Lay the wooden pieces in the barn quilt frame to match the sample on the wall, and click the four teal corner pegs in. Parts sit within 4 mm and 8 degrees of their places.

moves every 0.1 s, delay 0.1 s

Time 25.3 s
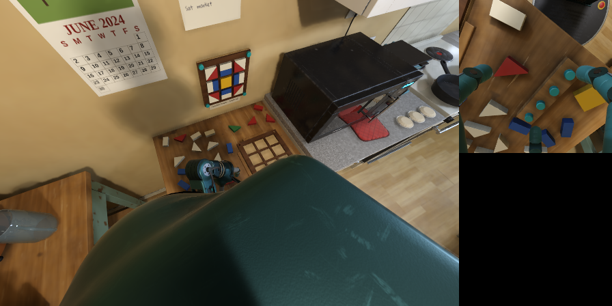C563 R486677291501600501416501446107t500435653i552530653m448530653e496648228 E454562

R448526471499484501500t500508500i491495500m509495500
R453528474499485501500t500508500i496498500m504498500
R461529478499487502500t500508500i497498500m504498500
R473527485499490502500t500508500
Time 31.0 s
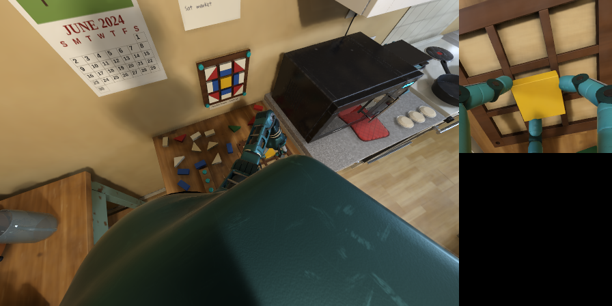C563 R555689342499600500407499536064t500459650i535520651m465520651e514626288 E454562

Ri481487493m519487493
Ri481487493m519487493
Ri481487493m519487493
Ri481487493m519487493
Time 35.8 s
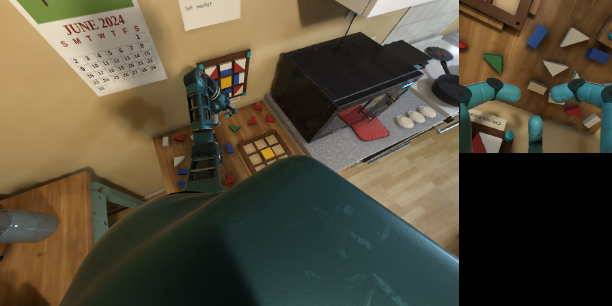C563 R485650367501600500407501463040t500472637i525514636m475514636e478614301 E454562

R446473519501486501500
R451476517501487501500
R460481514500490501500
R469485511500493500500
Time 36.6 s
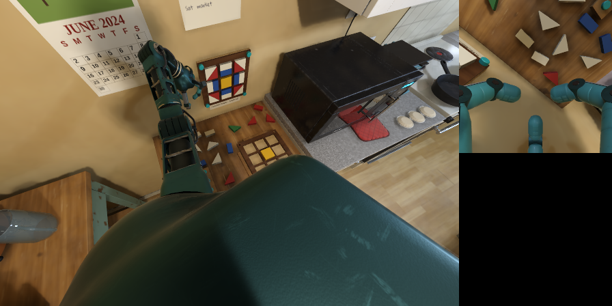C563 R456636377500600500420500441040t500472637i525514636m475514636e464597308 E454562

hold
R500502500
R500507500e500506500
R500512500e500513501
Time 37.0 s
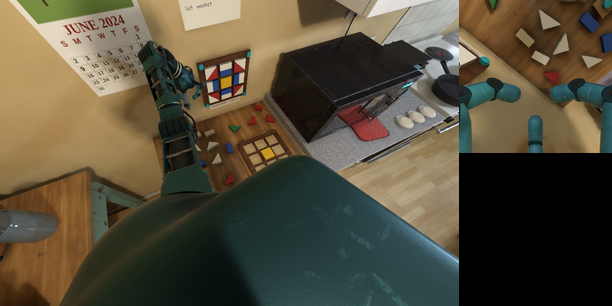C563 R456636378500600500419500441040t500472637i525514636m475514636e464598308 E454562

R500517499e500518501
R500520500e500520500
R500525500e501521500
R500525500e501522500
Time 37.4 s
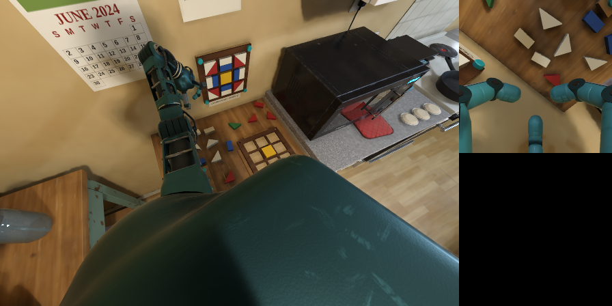C563 R456637377500600500419500441040t500472637i525514636m475514636e465598308 E454562

R500522500e500521500
R500520500e500520500
R500519500e500519500
R500520499e500520500
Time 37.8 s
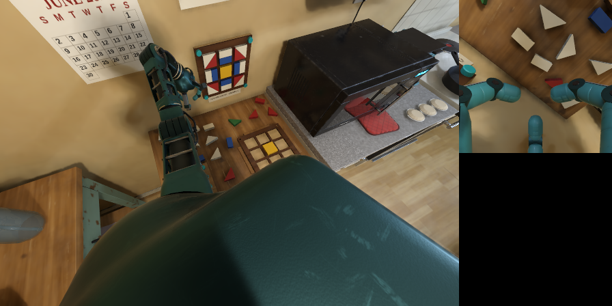C563 R456638378500600500419500441040t500472637i525514636m475514636e465598307 E454562

R500519499e500520500
R500519500e500519501
R500519500e500519501
R500519500e500519501
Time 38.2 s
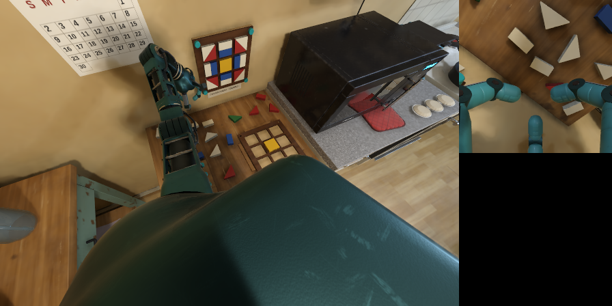C563 R456638377500600500419500441040t500472637i525514636m475514636e465598307 E454562

R500519500e500520500
R500519500e500520501
R500521500e500521500
R500520500e500521500
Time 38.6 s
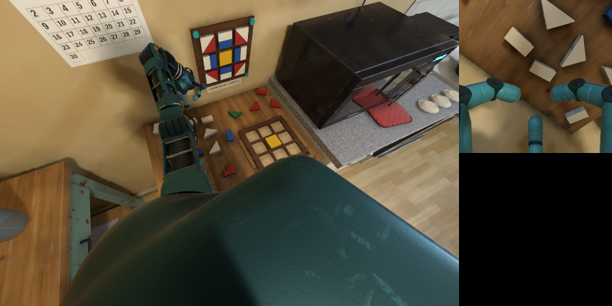C563 R456638377500600500419500441040t500472637i525514636m475514636e465598308 E454562

R500521499e500521500
R500519500e500519500
R500519500e500519501
R500520500e500520501
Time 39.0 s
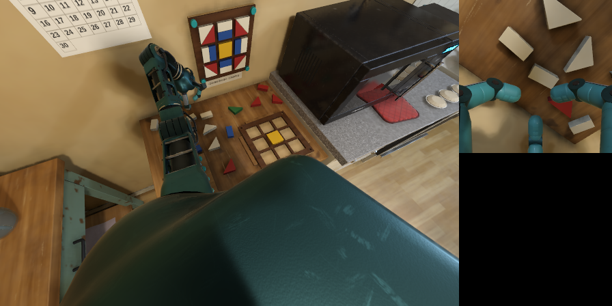C563 R456638377500600500419500441040t500472637i525514636m475514636e465598308 E454562

R500520500e500521500
R500521500e500521500
R500520500e500520500
R500520500e500520500
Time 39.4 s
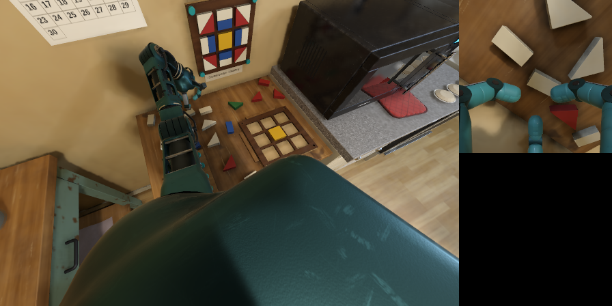C563 R456638377500600500419500441040t500472637i525514636m475514636e465598307 E454562

R500519500e500520501
R500517499e500520501
R500513500e500516501
R500507500e500510501
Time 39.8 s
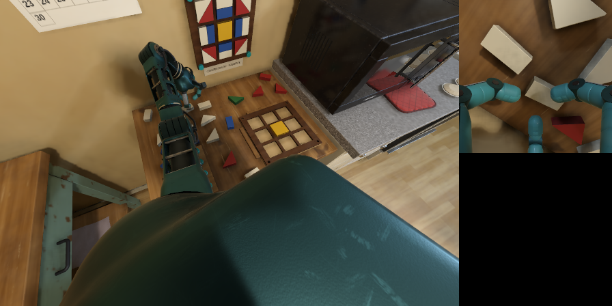C563 R456636377500600500419500441040t500472637i525514636m475514636e465598308 E454562

hold
hold
hold
hold
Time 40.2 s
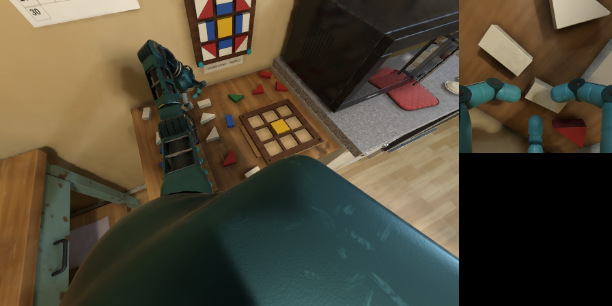C563 R456636377500600500419500441040t500472637i525514636m475514636e464598308 E454562

R500509501
R500515501499500500500
R500516501
R500510501
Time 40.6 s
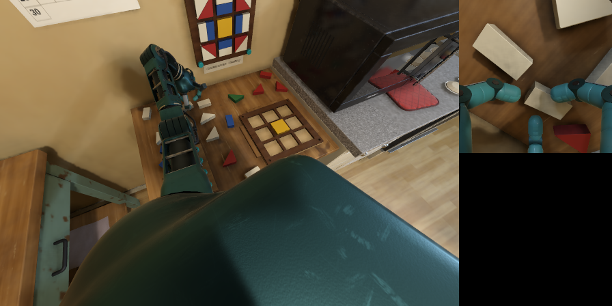C563 R456640378500600499419500441040t500472637i525514636m475514636e465598308 E454562

R500505500
hold
hold
Rt500503500i498499500m502499500
Rt500505500i496498500m504498500
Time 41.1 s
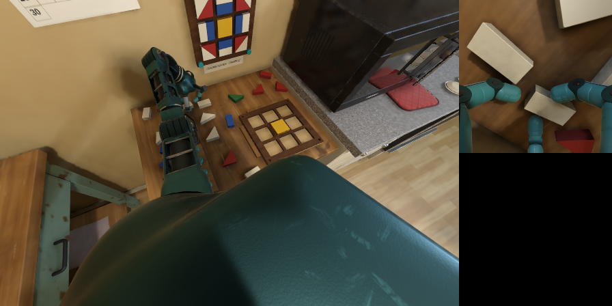C563 R456641378500600499419500441040t500472637i525514636m475514636e465599307 E454562

hold
Rt500504500i496498500m504498500
Rt500503500i496498500m504498500
Rt500499499i498499499m502499499
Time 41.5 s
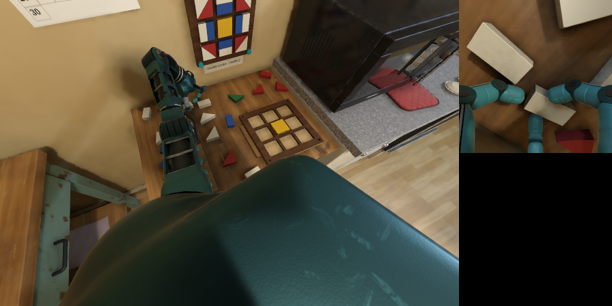C563 R456641378500600500419500441031t500477637i521512637m479512637e465598307 E454562

R500500500t500502497i493496495m508496495
Rt500507494i487492490m514492490
Rt500510494i483490488m517490488
Ri483490488m517490488
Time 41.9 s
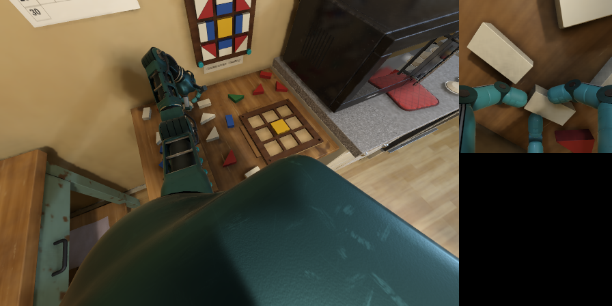C563 R456641378500600499419500441027t500484631i521512636m479512637e465598307 E454562

R500500500501500501500t500503499
Rt500500501
R500500500500500500500t500498501i484491489m516491489
Rt500498501i485492490m515491490
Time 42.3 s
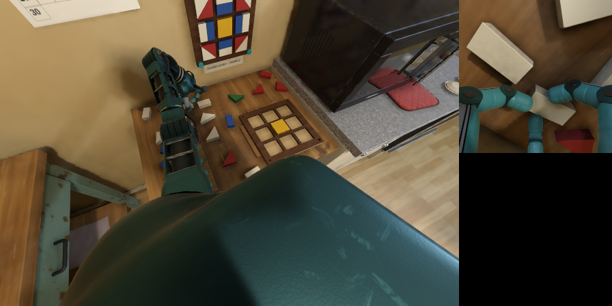C563 R456641378500600500419500441026t500486631i521512636m479512637e465599307 E454562

Rt500497501i487492491m514492491
R500496499t500498502i488493492m512493492
R500489499t500498501
R504481499i487493492m513493492
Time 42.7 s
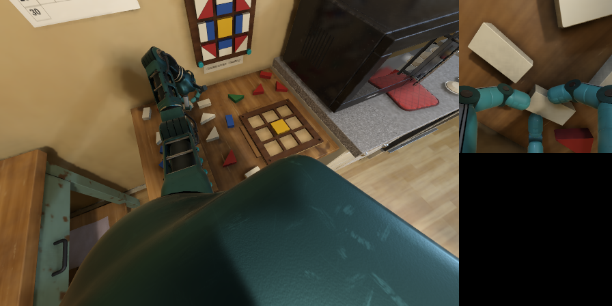C563 R456639378500600500419500441027t500484632i521512636m479512637e465599307 E454562

R512475499500501500500t500500499m513492491
R525476497t500501499i486492491m514492491
R540480495500502500500t500502499i485492490m515492490
R553487493500503500500m515491489
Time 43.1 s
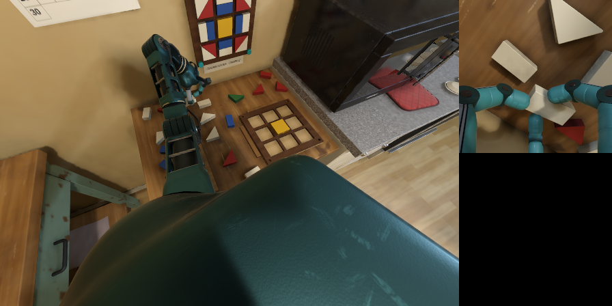C563 R466630376500600500419500442027t500484631i521512636m479512637e470600309 E454562

R559491492499504500500i485491490
R561494492499504500500
R561496492500504500500m515491490
R561498492500504500500i486492490m514492490
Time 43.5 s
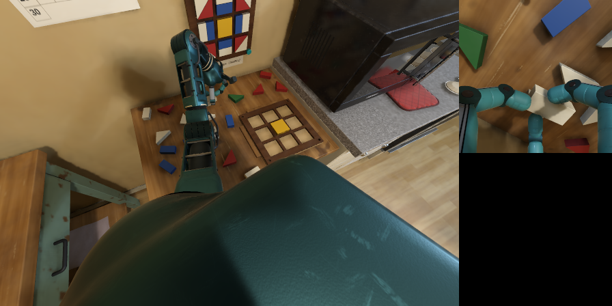C563 R491627373499600500415499447026t500485631i521512636m479512637e483605309 E454562

R561499492500505499500t500499501i486492491
R561500491499505499500m514492491
R561501491499505500500
R561502492500504500500i487492491
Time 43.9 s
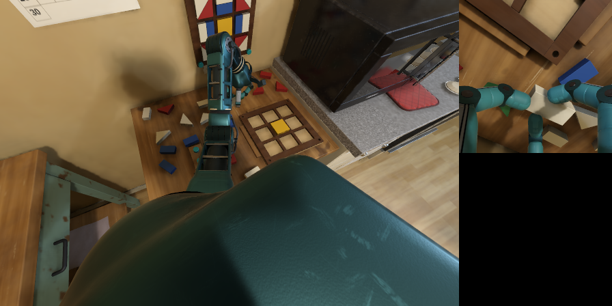C563 R517627369499600500412499453027t500484632i521512636m479512637e498607308 E454562

R561503492500504500500m513492491
R558504492500504499500
R553505493500504499500
R543507494501503500500i487493492
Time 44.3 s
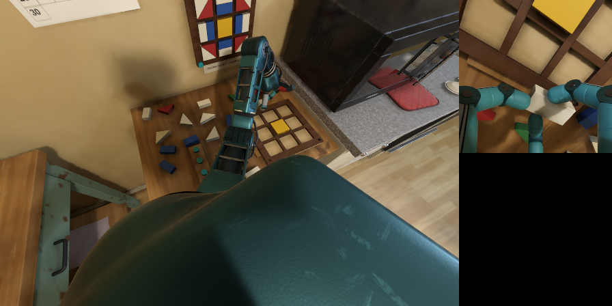C563 R541629366499600500409499458027t500484632i521512636m479512637e511607306 E454562

R532508495500502500500
R519507497
R508503499
hold
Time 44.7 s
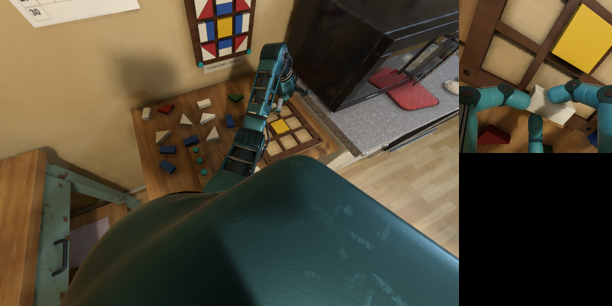C563 R550631365499600499409499459027t500484632i521512636m479512637e516607304 E454562

R499500500
hold
hold
R500504500502501497500
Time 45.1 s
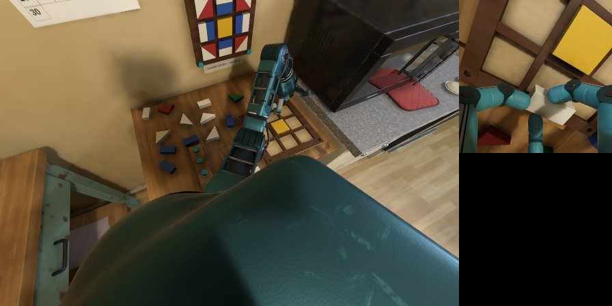C563 R550631365499600500409499459027t500484632i521512636m479512637e516607304 E454562

R501508499503501495500
R500510498502501495500
R500508499501500497500
R500507500
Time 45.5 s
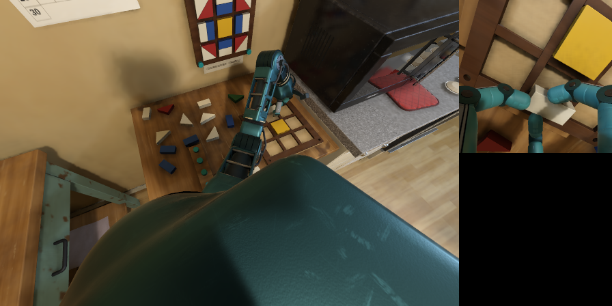C563 R550635365505600502408506461027t500484632i521512636m479512637e514611302 E454562

R500505500
R498503499
R497502499
R498502500
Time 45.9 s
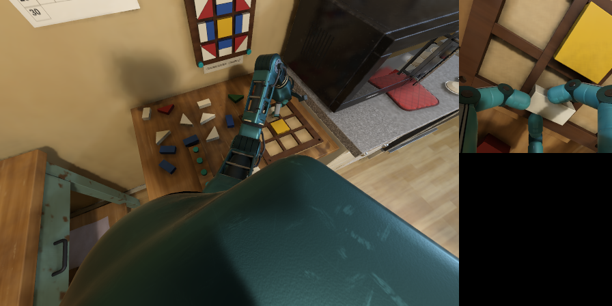C563 R550636364506600503408506460027t500484632i521512636m479512637e513613301 E454562

R500503501499500502500
R500504501498500504500
R500505501498501505500
R500503501
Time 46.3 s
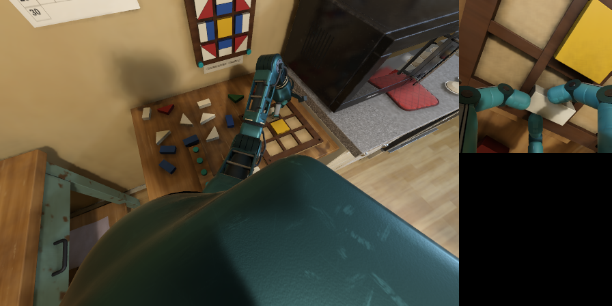C563 R550638365500600500408500461027t500484632i521512636m479512637e514611302 E454562

R500501501500500501500
hold
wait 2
Rt500496501i491495494m509495494
Rt500491503i498499498m502499498
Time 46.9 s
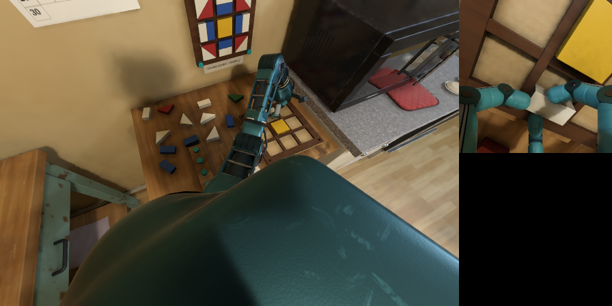C563 R550638365500600500408500460027t500484632i521512636m479512637e515610302 E454562

Rt500488504i503502500m497502500
Rt500490503i504502500m496503500
Rt500495502i505503501m495503501
Ri502501500m497501500
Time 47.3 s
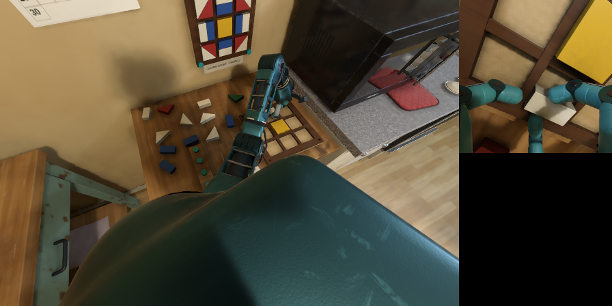C563 R550638365500600500408500461039t500472636i524514636m476514637e515611302 E454562

hold
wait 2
R498493500t500501500m501499500
R494487499i499500500
R482485499500499500500
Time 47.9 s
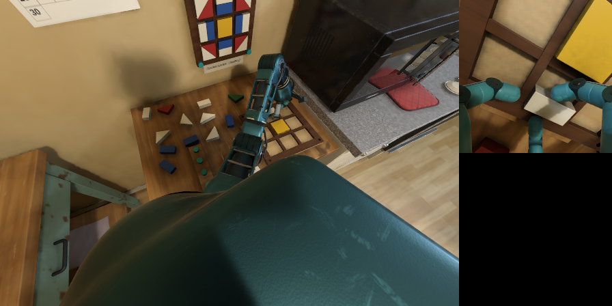C563 R549637365500600501408500461041t500471637i525515636m475515636e514610303 E454562

R469487499500498500500
R456489499500497500500
R447491498499496500500
R441493497499496500500
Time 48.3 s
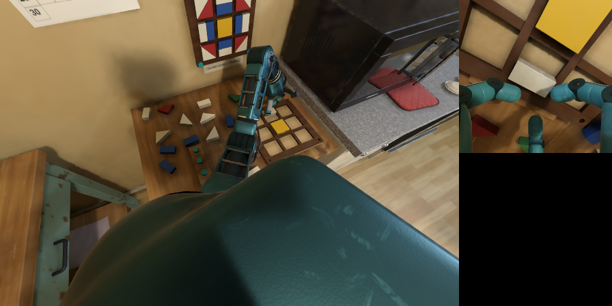C563 R535631365500600501409501457040t500472637i525514636m475514636e506612304 E454562

R439494497500495500500
R438496497500495500500
R437497498499494501500
R437497499500494501500
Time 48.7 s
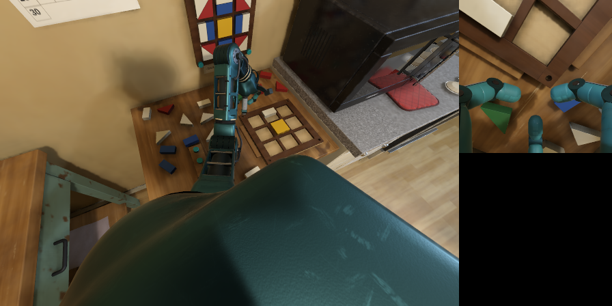C563 R510629364501600501413501451040t500472637i525514636m475514636e491614303 E454562

R437497500501493500500
R437498500501493500500
R437498501501493500500
R437499500501493500500
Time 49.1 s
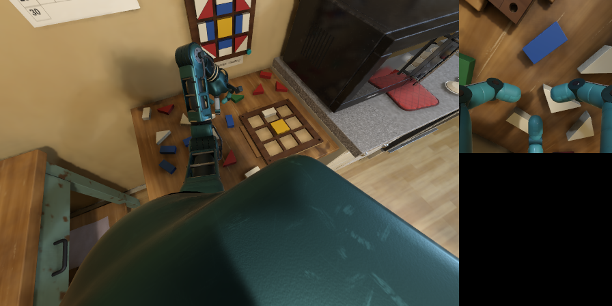C563 R483628364501600502418502443040t500472637i525514636m475514636e477613302 E454562

R438500498500494500500
R438502496499495501500
R438502495499495501500
R437503494499496501500
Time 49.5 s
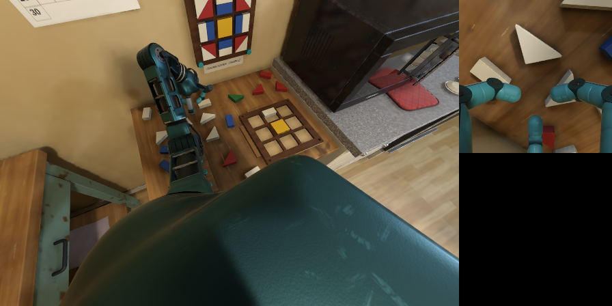C563 R454629362501600501424501435040t500472637i525514636m475514636e462609300 E454562

R437504495499496501500
R438505496499496500500
R439506497499496500500
R443507497500497501500
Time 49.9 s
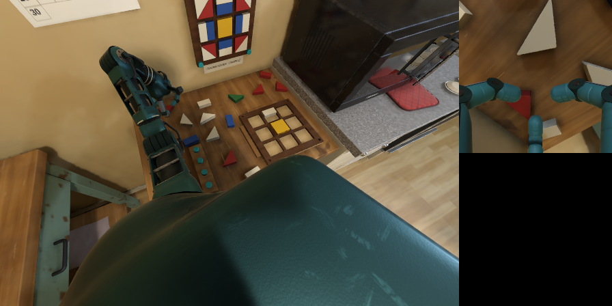C563 R431631361501600500427501432040t500472637i525514636m475514636e449599299 E454562

R450509497501497501500
R463511499501498501500
R476512500
R488508500
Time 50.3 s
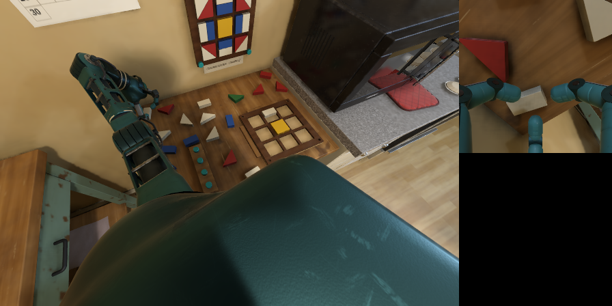C563 R412635360501600500429500429040t500472637i525514636m475514636e440589297 E454562

hold
hold
hold
R500507500
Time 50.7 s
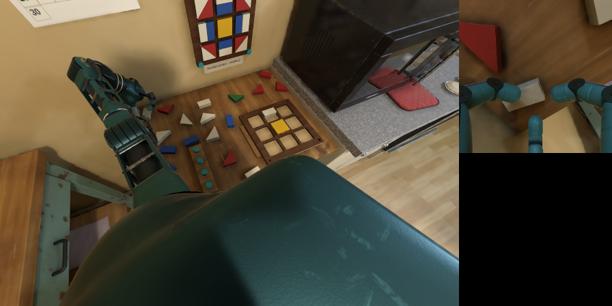C563 R410636360500600500429500429040t500472637i525514636m475514636e440588297 E454562

R499514500
R499514500
R499509500
R500504500
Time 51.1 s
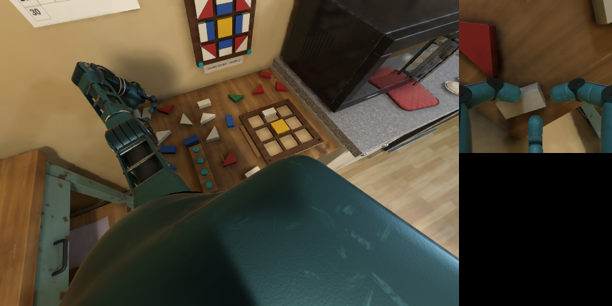C563 R410641360500600500429500429040t500472637i525514636m475514636e440589297 E454562

hold
hold
R500500500t500502500i498499500m502499500
Rt500505500i496498500m504498500
Rm504498500
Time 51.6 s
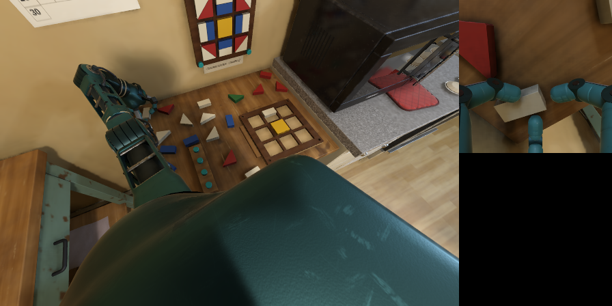C563 R410641360500600500429500429038t500473637i524514636m476514636e440589297 E454562

R500499500t500504500i496498500m504498500
Rt500498500i496498501m501500500
Rt500502498i497498498m505497497
Rt500509494i489494492m513493491
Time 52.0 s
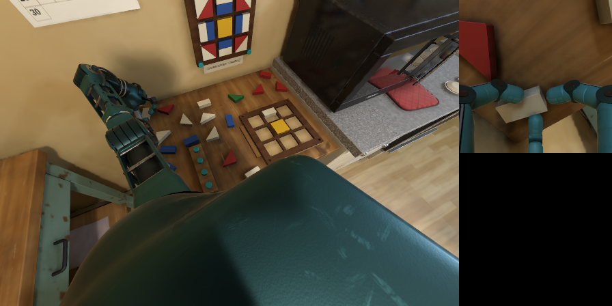C563 R410641360500600500429500429031t500475637i519511636m479512637e440589297 E454562

Rt500516490i482490486m521488485
Rt500518489i483490487m522487483
Rt500519488i489494493m523487483
Rt500518489i499499502m521488485
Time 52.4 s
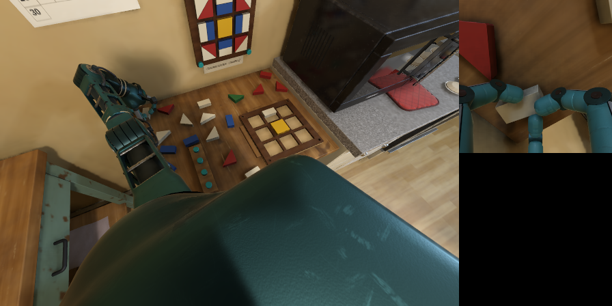C563 R410641360500600500429500429018t500475638i502501623m479512636e440589297 E454562

Rt500515491i505503507m518490489
Rt500512492i509505508m514492492
Rt500508495i510506507m510494495
R500498500t500506496i509505505m507496496e500495500
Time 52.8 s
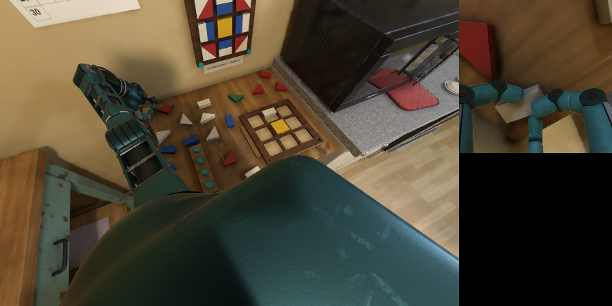C563 R410641360500600500429500429021t500475638i507504630m479512637e440589297 E454562

R500492500t500505497i507504504m506496497e500490501
R500485500t500504497i505503502m505497497e500484501
R500480500e500480500
R500474500t500506497i500500499m507496496e500476500
